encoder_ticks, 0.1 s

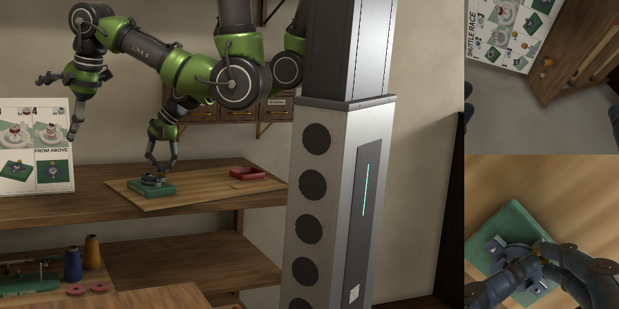R joints -9 4 75 25 -47 139, 520 -117 80, -2 -1 -100, -78 -62 2, 0, tips 0 -10 144, 12 6 147, -12 7 147. L joints 18 -17 130 3 -104 -17, 451 301 310, 77 0 -64, -64 0 -77, 126, tips 0 75 145, 12 -74 147, -12 -74 147. Torso joints 815. Base. Camera -605 1053 512, 58 -78 -23, -80 -60 5
1946,2093,2904,2337,1514,3624,0,0,-10,144,12,6,147,-12,7,147,2253,1857,3529,2085,867,1854,126,0,75,145,12,-74,147,-12,-74,147,815,0,0,2048

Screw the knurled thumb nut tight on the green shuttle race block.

1916,2077,2918,2178,1590,3891,0,0,-1,141,12,-2,143,-12,-2,143,2253,1857,3529,2085,866,1855,126,0,75,145,12,-74,147,-12,-74,147,815,0,0,2048
